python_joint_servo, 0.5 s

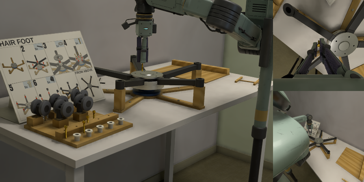R joints -104 108 76 111 69 96 -60, 532 310 182, 0 1 -100, 76 -65 -1, 6. Torso joints 601. Base. Camera -555 1611 513, 63 -73 -26, -75 -66 3
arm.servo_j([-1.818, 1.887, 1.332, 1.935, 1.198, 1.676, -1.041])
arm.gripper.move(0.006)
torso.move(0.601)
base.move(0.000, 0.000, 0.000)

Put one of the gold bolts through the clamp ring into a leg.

arm.servo_j([-1.502, 1.913, 1.381, 1.946, 1.181, 1.611, -1.411])
arm.gripper.move(0.007)
